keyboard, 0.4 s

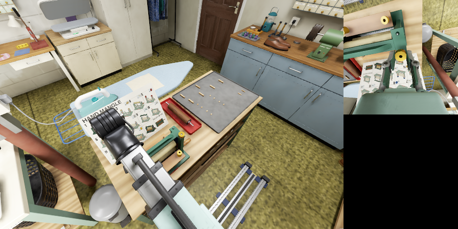R -172 538 225, 1 100 -1, -85 0 -52, 27. Base. Head 50 50. Camera 778, 0 77 64, 100 0 0

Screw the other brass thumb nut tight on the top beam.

> a4 f4 w6 x10
